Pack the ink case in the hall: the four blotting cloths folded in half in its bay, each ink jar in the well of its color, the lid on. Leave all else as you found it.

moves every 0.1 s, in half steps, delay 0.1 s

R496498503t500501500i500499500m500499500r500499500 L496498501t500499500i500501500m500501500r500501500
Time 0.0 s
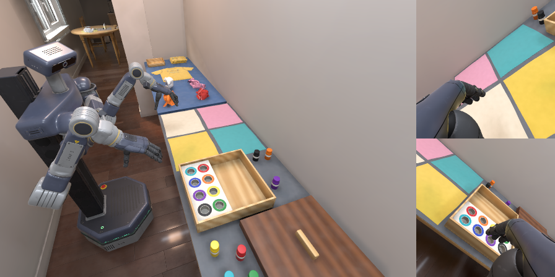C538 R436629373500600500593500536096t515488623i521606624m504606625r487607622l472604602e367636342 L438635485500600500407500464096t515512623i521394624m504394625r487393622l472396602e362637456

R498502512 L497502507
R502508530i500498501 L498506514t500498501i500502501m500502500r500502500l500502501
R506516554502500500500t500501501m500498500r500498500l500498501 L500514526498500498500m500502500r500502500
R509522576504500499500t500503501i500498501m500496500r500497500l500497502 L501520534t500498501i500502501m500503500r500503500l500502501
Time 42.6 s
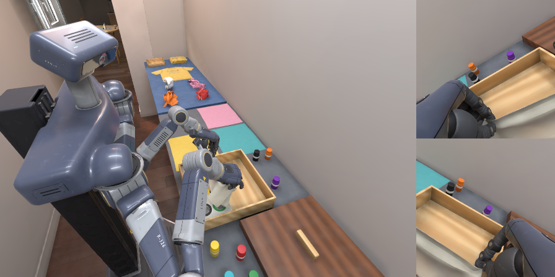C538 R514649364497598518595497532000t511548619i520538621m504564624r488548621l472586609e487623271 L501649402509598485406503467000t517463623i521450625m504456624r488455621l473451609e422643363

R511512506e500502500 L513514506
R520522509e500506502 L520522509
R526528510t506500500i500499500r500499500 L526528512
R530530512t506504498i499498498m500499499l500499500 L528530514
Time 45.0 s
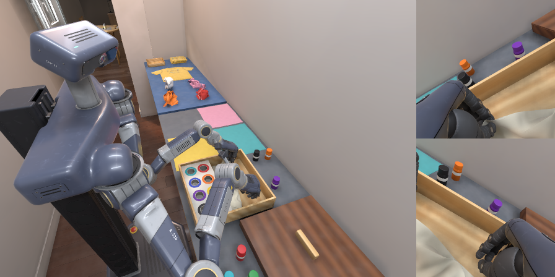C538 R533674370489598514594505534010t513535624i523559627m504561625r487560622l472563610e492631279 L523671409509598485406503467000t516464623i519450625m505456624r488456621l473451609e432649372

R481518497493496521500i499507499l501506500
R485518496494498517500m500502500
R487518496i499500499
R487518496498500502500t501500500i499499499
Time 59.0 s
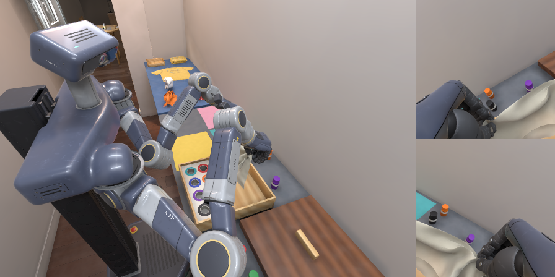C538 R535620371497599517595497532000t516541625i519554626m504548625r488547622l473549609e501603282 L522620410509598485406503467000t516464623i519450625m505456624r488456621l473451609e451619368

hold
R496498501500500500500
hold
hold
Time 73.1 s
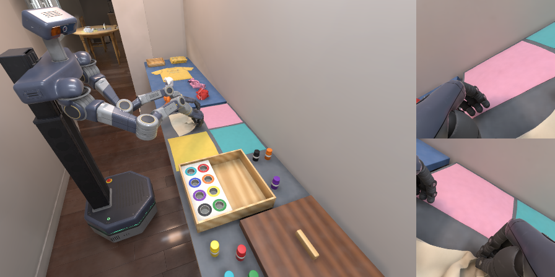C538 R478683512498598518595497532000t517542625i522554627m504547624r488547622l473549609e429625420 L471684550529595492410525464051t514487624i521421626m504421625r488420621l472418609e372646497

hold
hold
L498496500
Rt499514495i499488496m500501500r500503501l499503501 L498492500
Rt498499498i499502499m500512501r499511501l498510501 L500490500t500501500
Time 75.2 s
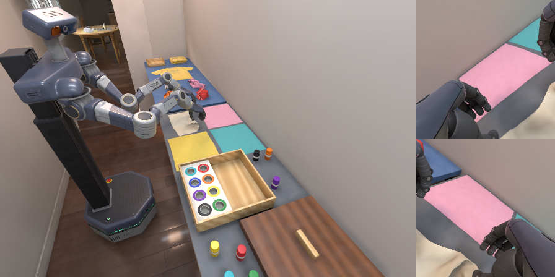C538 R477670508497599512586496550032t515523624i521570625m504571625r488570622l473573609e429617414 L462670552513599488401511487033t515476624i521429625m504427625r488428621l472425609e379640501

R466490477487470494500 L457490496514524512500t500499500i500501500r500501500
R464492477487470496500 L456492492512524510500t500495499i500503500m500503500e498502498
R464494477492470497500 L454496490509526509500t500504501i500498501e495504497
R462498477496468499500 L450498487507526505500i500498500m500501500e493510497
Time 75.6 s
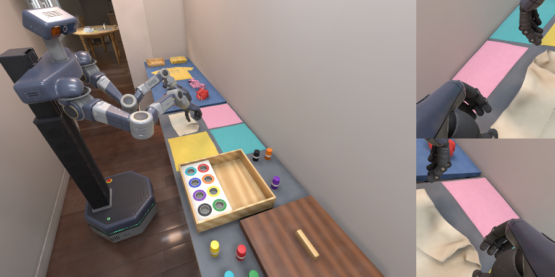C538 R470668502500600501571499571032t515523624i521570625m504571625r488570622l473573609e427614406 L451668551502600498400502509027t515472623i521432625m504429625r488429621l472426609e378641501

R460504477498468500500 L447504483503526504500
R458510478498468502500 L445512482501524504500
R456518478500466500500 L445520484500524502500
R456522478500468500500e482518470 L445524482498524500500
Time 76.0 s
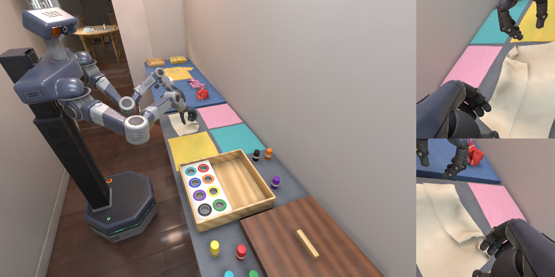C538 R462669497500600500554500584032t515523624i521570625m504571625r488570622l473573609e425616401 L441669548500600501403499526032t515476624i521429625m504429625r488429621l472426609e376644500

R463520483500474500500e487510480 L453520484498518500500
R472516490500482500500 L466514489498512498500
R483510494500490500500 L481510495498508500500
hold
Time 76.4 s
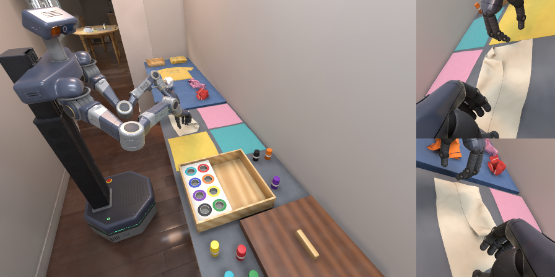C538 R454674493501600500536500593032t515523624i521570625m504571625r488570622l473573609e421619395 L431674544500600500408500540032t515476624i521429625m504429625r488429621l472426609e370650499

hold
hold
R498508500t500499500i500501500r500501500l500501500 L500508502t500501500i500499500m500499500r500499500
R500518498 L502518502
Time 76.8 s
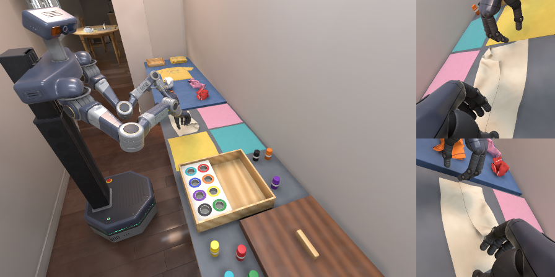C538 R454674493501600500535499594032t515523624i521570625m504571625r488570622l473573609e421620395 L431674544500600500409500541032t515476624i521429625m504429625r488429621l472426609e370650499

R500526500m500501500r500501500 L502528500
R500530500 L500530500e491508495
R498530500 L498530500
R496524501 L498524500
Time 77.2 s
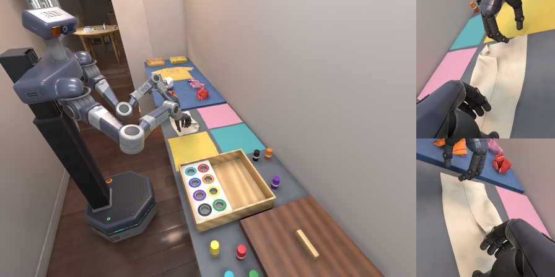C538 R455680493500600500535500594034t515523624i521571626m504571625r488572622l473574609e420623395 L432680545500600500408500540034t515477624i521428625m504428625r488428621l472426609e369652499

R496518501 L496518501
R498512500 L498514500
R498506500 L498508500
R498502502
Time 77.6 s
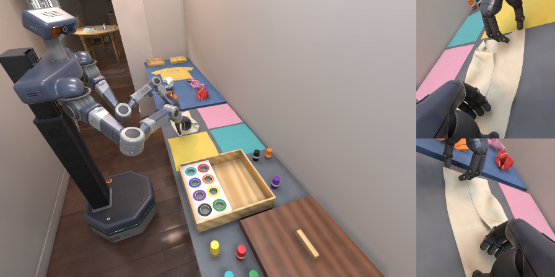C538 R454684493501600500535500594034t515523624i521571626m504572625r488572622l473574609e420625395 L432684544500600500409500540034t515477624i521428625m504428625r488428621l472426609e367654499

hold
hold
R498502500 L498502502
R498506500 L498506502
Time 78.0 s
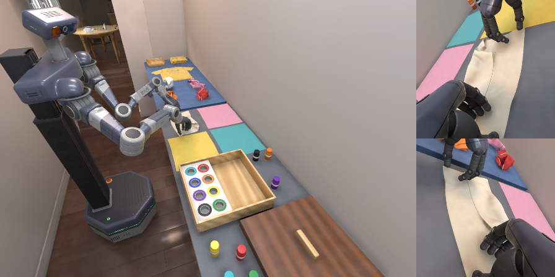C538 R455685493500600500535500594034t515523624i521571626m504572625r488572622l473574609e420626396 L432685544500600500409500540034t515477624i521428625m504428625r488428621l472426609e367654499

R498506500 L498508500
R496504501 L498506500
R496502501
hold
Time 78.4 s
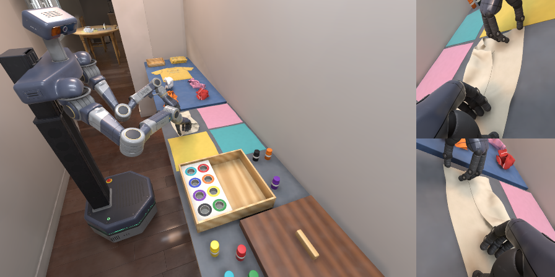C538 R454686493501600500535500594034t515523624i521571626m504572625r488572622l473574609e419626396 L432686544500600500409500540034t515477624i521428625m504428625r488428621l472426609e367654499

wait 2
Rt501504500i500495500m500497500r500495500l500496500 Lt500496500i500504500m500504500r500504500l500505500
Rt500505500m500496500l500495500 Lt500495500
Ri500494500m500496500r500495500l500495500 Lt500495500i500505500m500504500r500505500l500505500
Rt500505500i500494500m500496501r500495500l500495500 Lt500495500i500505500m500504500r500505500l500505500
Rt501506500i500494500m500496501r500495500l500495500 Lt500495500i500505500m500504500l500505500
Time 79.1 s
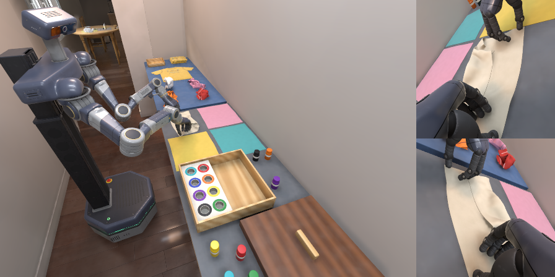C538 R454686493500600500535500594028t514524625i521566626m504568625r488567622l472569609e419626396 L432686544500600500409500540027t515474625i521431625m504432625r488432621l472431609e367654499

Rt501507500i500494500m500495500r500495500l500495500 Lt500494500i500506500m500504500r500505500l501505500
Rt501502500i500494500m500494500r500495500l500495500 Lt500495500i500507500m500504501r500505500l501505500
Rt500502499i500494500m500494500r500495500l500495500 Lt500494499i500507499m500504500l500505500
Ri500494500m500494500r500494500l500495500 Lt500494500m500505500r500505500l500505500
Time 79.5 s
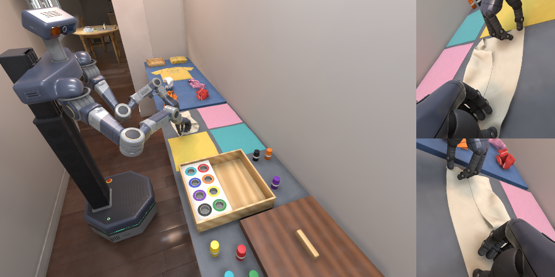C538 R454686493500600500535500594020t515525625i521559626m504562626r488561622l472563609e419626396 L432686544500600500409500540018t515469625i521434626m504437625r488438621l473438609e367654499

Ri500493499m500494499r500494500l500495500 Li500503499m500506500r500505500l500505500
R498502502i500493499m500494499r500494500l500495500 Lt500496500m500505500r500505500l500505500
Ri500494499m500494500r500494500l500494500 Lt500494500m500506500r500505500l500505500
Ri500496499m500495500r500494500l501494500 Lt500494500m500507499r500505500l500505500
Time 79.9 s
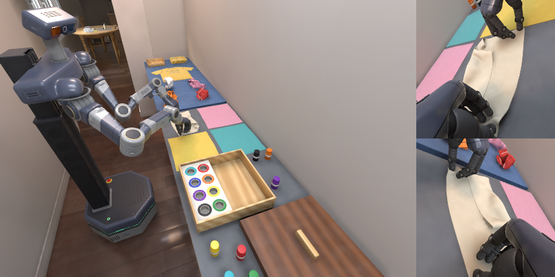C538 R454686493500600500535500594013t515525625i521551625m504555625r488553622l472557609e420626396 L432686544500600500409500540008t515463625i521439625m504442626r488444622l472444609e367654499

Rm500495500l501494500 Lt500495500m500502499r500505500l500505500
Rt500505499i500501500 Lt500494499r500505500
Rt502519496i499495498m501497498 Lt500494499r500504500
Rt503532489i498487494m501494496 Lt501492497i499504499m500504499r500498500l501496500
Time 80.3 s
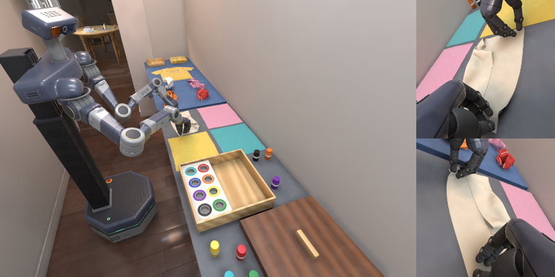C538 R454686493500600500535500594008t515525625i521547624m503550626r488548622l473550610e420626396 L432686544500600500409500541001t515458625i521438625m504445625r488450622l472450609e367654499

Rt505537483i498481490m501491494 Lt502479490i499512496m501508497r500496500
Rt504530485 Lt504467481i499519493m501512495
Ri497481490m501493497 Lt505464479i499519492m501512494
L496502501
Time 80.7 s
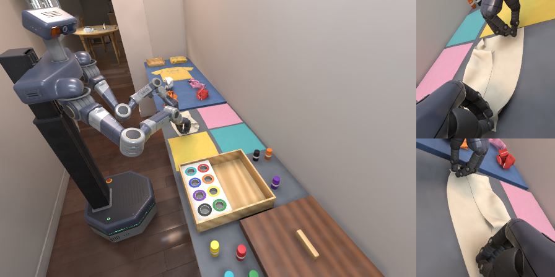C538 R454686493500600500535500594000t513542621i521547624m503546623r488547622l473549609e419626396 L432686544500600500409500540000t515456624i521441625m504445626r488448622l473446609e367654499

Rt506526486m502492497 Lt505466480
Rt506527486m501491496
Rt506528486 L498500500
hold
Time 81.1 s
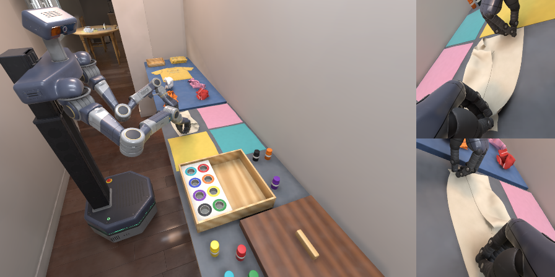C538 R454686493501600500535500594000t514542621i521547624m503544623r488547622l473549609e419626396 L432686544500600500409500540000t516454623i520440625m504445625r488448622l473446609e366654499

hold
Rt506528485
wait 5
R498494500506500497500
R500488500510500497500t505527486
R500488500t504516492i498491495m501500498r499506501l498506501
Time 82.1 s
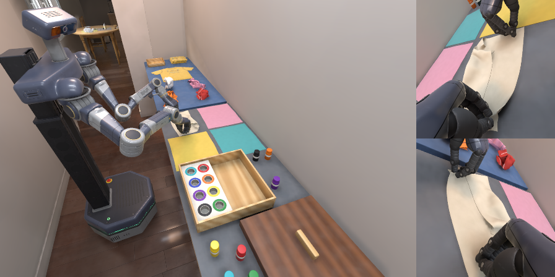C538 R454686493501600502535498594000t514543621i521547625m503545624r488547622l473549609e419627395 L432686544500600500409500540000t516454623i520440625m504445625r488448622l473446609e366654499

R498490500t502494501i500510501m500516502r499516501l497518501
Rt501477503i501526502m499527503r499524500l499525500 L498500502
Rt501475504i501520501m499524502r500517499l501518499
R498502500t500482502i500517500m501515500r501508499l501509499
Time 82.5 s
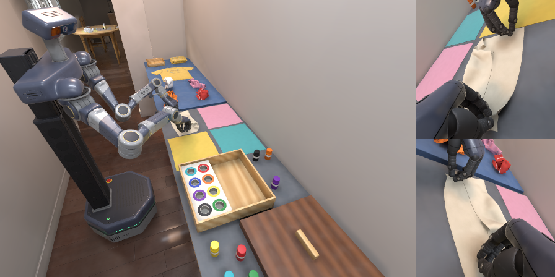C538 R455684493502600505535495594006t515537623i521558626m503559626r487562623l470565611e418627394 L432686544500600500409500540000t516454623i520439625m504445625r488448622l473446609e367654499

R498504500m501506499r501506499l502505499
hold
hold
Rl500501500
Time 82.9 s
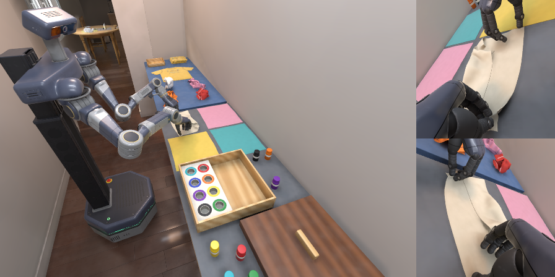C538 R455685493502600505535495594039t515520625i521574626m504574626r487574621l473576609e418628394 L432686544500600500409500540000t516454623i520439625m504445625r488448622l473446609e367654499

hold
R496500503
R496502503
R498506502
R498508500
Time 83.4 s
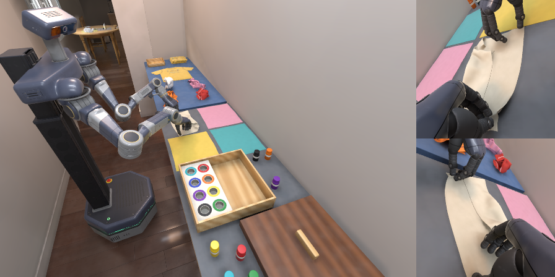C538 R455685493502600505535495594040t515519625i521574626m504574626r487575621l473577609e418628394 L432686544500600500409500540000t516454623i520439625m504445625r488448622l473446609e367654499

R498506500
R498506500
hold
hold
hold
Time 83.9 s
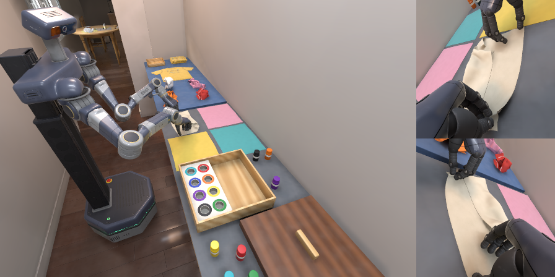C538 R455686493502600504535495594040t515519624i521575626m504574626r487575621l473577609e418628394 L431686544500600500409500540000t516454623i520439625m504445625r488448622l473446609e367654499

Rt500504500i500494500m500495500r500496500l500496500
Rt500505500i500493500m500494500l500495500
Ri500493500m500494500r500496500l500495500
Rt500505500i500493500m500494500r500496500l500495500
Rt500506500i500493500m500494500r500496500l500495500
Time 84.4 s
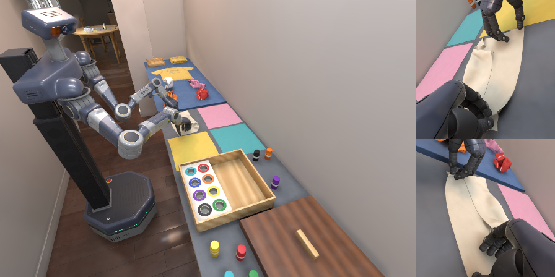C538 R455686493502600504535496594033t515520625i521568626m504569626r487571621l472572609e418628394 L431686544500600500409500540000t516454623i520439625m504445625r488448622l473446609e367654499

Rt500501500i500493500m500494500r500496500l500495500
Ri500493499m500494499r500496500l500495500
Ri500493499m500494499r500496500l500495500
Ri500494500m500494500r500496500l500495500
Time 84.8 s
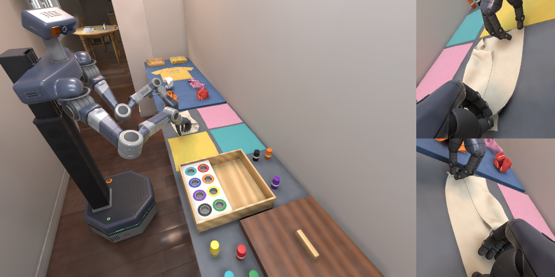C538 R455686493502600504535496594025t515520625i521559626m504561626r488566621l472566609e418628394 L431686544500600500409500540000t516454623i520439625m504445625r488448622l473446609e367654499

Ri500495500m500495500r500496500l500495500
Ri500495500m500495500r500496500l500495500
Ri500494499m500495500r500496500l500495500
Ri500495499m500495500r500496500l500495500
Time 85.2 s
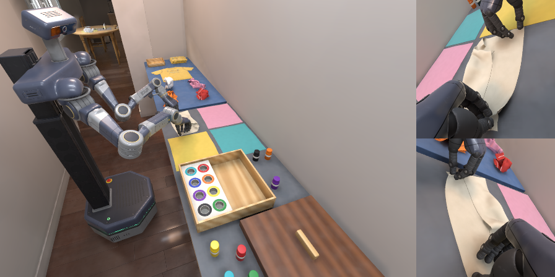C538 R455686493502600504535496594019t515520625i521553626m504555625r488561621l472560609e418628394 L431686544500600500409500540000t516454623i520439625m504445625r488448622l473446609e367654499

R498506500i500496499m500495500r500496500l501495500
Rt500506500i500501500m500499500r500494500l501493500
Rt501520496i499494497m501497498r500490500l500494500
Rt503535489i498485493m501493496
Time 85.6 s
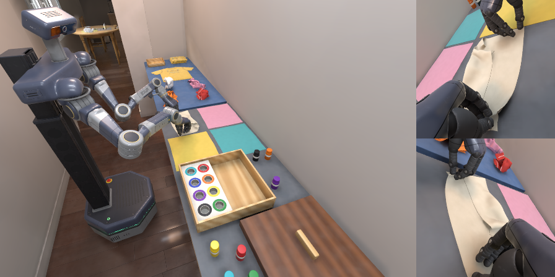C538 R455686493502600504535496594012t515521625i521547624m504549625r487554622l472552609e418628394 L431686544500600500409500540000t516454623i520439625m504445625r488448622l473446609e367654499

Rt505544482i498483490m501489494
Rt504533485i498486492
Rm500493497
hold
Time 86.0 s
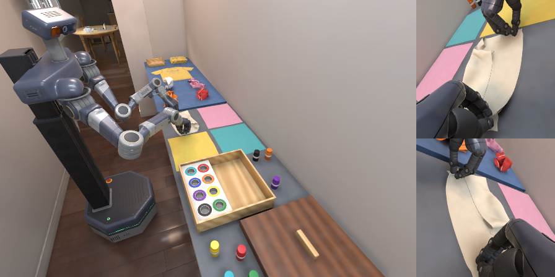C538 R455687493502600504535495594000t514538621i521544624m505544622r487547621l472549609e418629394 L432686544500600500409500540000t516454623i520439625m504445625r488448622l473446609e367654499

Rt505529486m500493497
hold
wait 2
R498496502
R498492502t505529485
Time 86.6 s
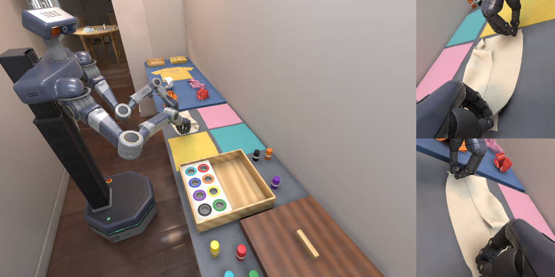C538 R455686493502600504535495594000t514539622i521545624m505543623r487547621l472549609e418629394 L432686544500600500409500540000t516454623i520439625m504445625r488448622l473446609e367654499

R498488500
R498486500
R498484500
R496482501
